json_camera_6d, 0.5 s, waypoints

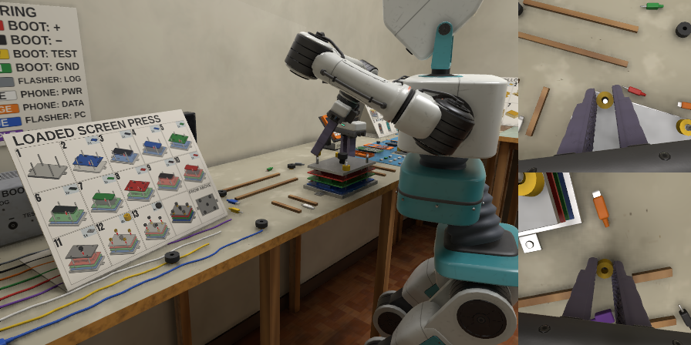R 313 -22 1382, 1 96 28, -41 -25 87, 21. L 177 -70 1183, -44 79 42, 35 -27 89, 22. Base. Camera 390, -1 -96 -28
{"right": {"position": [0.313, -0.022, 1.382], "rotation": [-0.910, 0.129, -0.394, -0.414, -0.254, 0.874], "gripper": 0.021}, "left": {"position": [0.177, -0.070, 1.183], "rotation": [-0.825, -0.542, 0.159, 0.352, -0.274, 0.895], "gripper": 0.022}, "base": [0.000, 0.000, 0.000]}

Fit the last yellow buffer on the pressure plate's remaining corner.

{"right": {"position": [0.313, -0.021, 1.382], "rotation": [-0.911, 0.128, -0.393, -0.413, -0.254, 0.875], "gripper": 0.016}, "left": {"position": [0.179, -0.048, 1.191], "rotation": [-0.828, -0.536, 0.166, 0.355, -0.271, 0.895], "gripper": 0.016}, "base": [0.000, 0.000, 0.000]}
